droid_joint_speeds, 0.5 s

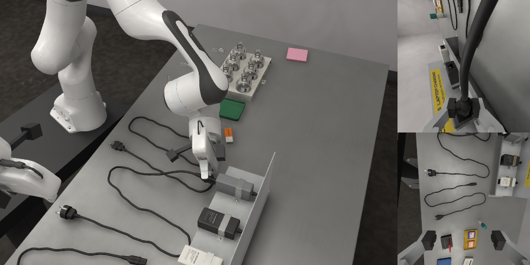R joints 18 -15 5 122 14 59 92, 531 -121 1190, 15 27 -95, 95 24 22, 80. L joints -11 19 13 124 104 47 -62, 679 243 950, 53 -76 -37, -7 40 -92, 21. Camera 1051 -301 1804, -40 56 -72, 82 57 -2

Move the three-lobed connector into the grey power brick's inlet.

[0.00, 0.00, 0.00, 0.00, 0.00, 0.00, 0.00, 0.00, 0.00, 0.04, -0.01, -0.06, -0.03, 0.00, 0.03, 1.00]
